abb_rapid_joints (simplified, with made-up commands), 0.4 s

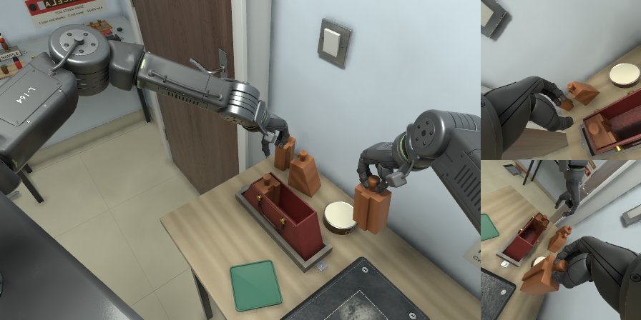R joints 102 48 -105 87 109 -55 -32, 583 -202 1058, 4 -15 -99, 44 89 -11, 9, tips 13 29 103, 20 50 105, 5 51 104, -9 36 47, -19 35 42. L joints 101 22 -117 86 65 -49 70, 623 49 993, 0 0 -100, -99 17 0, 30, tips 12 -18 105, 20 -60 105, 5 -61 106, -9 -34 55, -18 -33 50. Torso joints 770. Base. Camera 107 -245 1550, 56 43 -71, 59 -81 -3
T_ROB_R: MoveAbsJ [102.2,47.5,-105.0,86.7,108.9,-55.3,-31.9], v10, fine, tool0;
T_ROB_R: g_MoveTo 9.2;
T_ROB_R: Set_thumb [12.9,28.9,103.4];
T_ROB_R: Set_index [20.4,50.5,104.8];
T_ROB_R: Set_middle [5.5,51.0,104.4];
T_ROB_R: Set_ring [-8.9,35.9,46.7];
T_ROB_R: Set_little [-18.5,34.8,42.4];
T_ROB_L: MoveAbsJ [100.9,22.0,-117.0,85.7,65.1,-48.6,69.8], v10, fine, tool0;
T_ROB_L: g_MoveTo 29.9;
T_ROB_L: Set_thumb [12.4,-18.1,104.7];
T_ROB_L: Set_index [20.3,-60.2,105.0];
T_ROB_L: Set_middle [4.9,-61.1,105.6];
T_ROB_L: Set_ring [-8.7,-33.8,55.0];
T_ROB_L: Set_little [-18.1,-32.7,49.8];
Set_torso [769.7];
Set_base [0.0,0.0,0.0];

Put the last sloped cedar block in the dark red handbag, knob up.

T_ROB_R: MoveAbsJ [102.1,47.9,-104.9,86.6,109.1,-55.4,-32.4], v100, fine, tool0;
T_ROB_R: g_MoveTo 0.0;
T_ROB_R: Set_thumb [13.8,37.2,100.8];
T_ROB_R: Set_index [18.6,45.7,102.7];
T_ROB_R: Set_middle [5.2,45.8,102.2];
T_ROB_R: Set_ring [-9.1,36.1,46.4];
T_ROB_R: Set_little [-18.2,34.8,42.4];
T_ROB_L: MoveAbsJ [100.9,21.5,-116.9,85.5,65.2,-48.8,69.9], v150, fine, tool0;
T_ROB_L: Set_thumb [12.3,-18.2,104.7];
T_ROB_L: Set_index [20.3,-60.3,105.0];
T_ROB_L: Set_ring [-8.7,-33.9,55.1];
T_ROB_L: Set_little [-17.5,-32.7,49.0];
Set_base [27.4,85.5,-11.7];
